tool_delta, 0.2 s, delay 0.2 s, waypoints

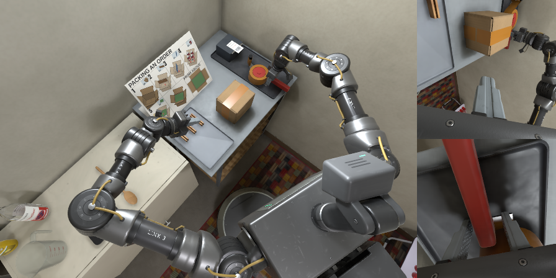R 336 1014 749, -5 100 6, -66 1 -75, 46. L -69 782 381, 69 57 44, 48 -82 31, 0. Base. Camera 1036, -2 93 36, 100 2 0

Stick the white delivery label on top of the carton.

R500500486500500501500 L500501501500499500500 B500500500
